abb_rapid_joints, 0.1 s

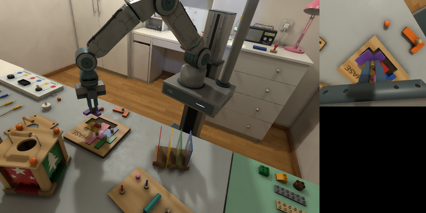R joints 11 43 -12 91 11 48 -94, 592 -190 91, -1 -1 -100, -92 40 0, 11. Torso joints 481. Base. Camera 920 378 560, -68 -46 -58, -61 78 10
MoveAbsJ [11.2,43.1,-12.1,90.6,10.5,47.6,-93.6], vmax, fine, tool0;
g_MoveTo 11.1;
Set_torso [481.3];
Set_base [0.0,0.0,0.0];

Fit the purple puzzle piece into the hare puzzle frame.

MoveAbsJ [12.1,44.2,-10.7,91.0,10.3,46.1,-96.4], vmax, fine, tool0;
g_MoveTo 0.1;
Set_base [-0.1,0.0,0.0];
